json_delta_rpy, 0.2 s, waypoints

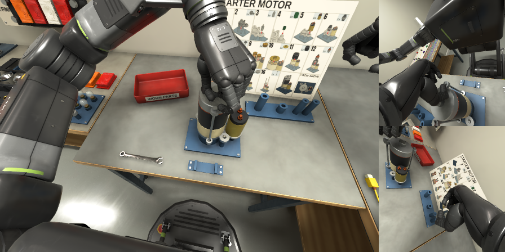R 461 -281 1062, 0 0 -100, 66 75 0, 8, tips 17 30 106, 18 64 108, 6 43 74, -10 41 66, -21 39 60. L 342 -2 1033, -10 -7 -99, 77 62 -12, 8, tips 18 -30 106, 18 -64 107, 6 -44 73, -10 -40 64, -22 -40 58. Base. Camera 140 12 1266, 53 12 -84, 17 -98 -3

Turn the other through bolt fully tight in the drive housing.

{"right": {"position": {"x": 0.0, "y": 0.1, "z": -0.2}, "thumb": {"thumb_x": 0.0, "thumb_y": -0.1, "thumb_z": 0.0}, "index": {"index_x": -0.1, "index_y": -0.2, "index_z": -0.1}, "middle": {"middle_x": 0.0, "middle_y": 0.1, "middle_z": 0.3}, "ring": {"ring_x": -0.1, "ring_y": 0.0, "ring_z": 0.2}, "little": {"little_x": -0.5, "little_y": -0.3, "little_z": -0.9}}, "left": {"position": {"x": -0.2, "y": 0.6, "z": 3.0}, "rotation": {"roll": 0.1, "pitch": 0.1, "yaw": 1.5}, "thumb": {"thumb_x": -0.1, "thumb_y": 0.1, "thumb_z": 0.1}, "index": {"index_x": -0.3, "index_y": 0.2, "index_z": -0.2}, "middle": {"middle_x": 0.2, "middle_y": -0.1, "middle_z": 1.6}, "ring": {"ring_x": 0.0, "ring_y": -0.8, "ring_z": 2.2}, "little": {"little_x": 1.0, "little_y": 0.0, "little_z": 1.0}}, "base": {"forward": 0.0, "left": 0.1, "turn_left": 0.0}}
